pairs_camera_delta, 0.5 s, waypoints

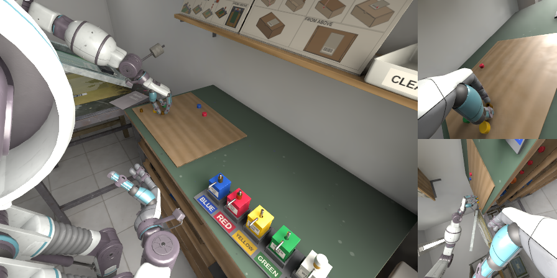R -242 100 641, -69 -72 7, 9 2 100, 119, tips 21 -14 152, 30 130 154, 6 130 155. L -233 -143 1093, -3 78 63, -99 5 -10, 2, tips 22 -41 153, 24 -74 155, 9 -55 92. Base. Camera 1395, 3 -77 -63

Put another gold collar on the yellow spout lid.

R: position x=+0 y=+0 z=+0 thumb thumb_x=+0 thumb_y=+0 thumb_z=+0 index index_x=+0 index_y=+0 index_z=+0 middle middle_x=+0 middle_y=+0 middle_z=+0 | L: position x=+4 y=-11 z=-18 rotation rx=-0.1 ry=+0.4 rz=+0.3 grip=-2 thumb thumb_x=+1 thumb_y=-8 thumb_z=-3 index index_x=+1 index_y=+8 index_z=-3 middle middle_x=+0 middle_y=+1 middle_z=-7 | base forward=+0 left=+0 turn_left=+0.0
